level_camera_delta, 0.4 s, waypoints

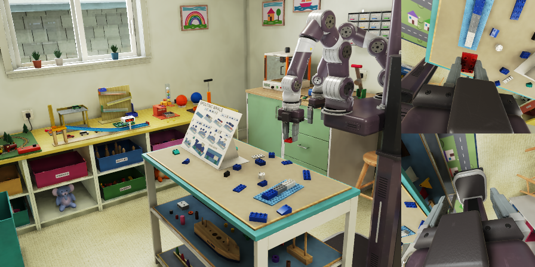R 613 566 1901, 0 100 0, 85 0 52, 94. L 347 489 1402, 1 100 0, -72 0 69, 31. Base. Camera 731, -2 31 95, 100 5 0

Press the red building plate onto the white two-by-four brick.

R500500500 L496625508500508502470
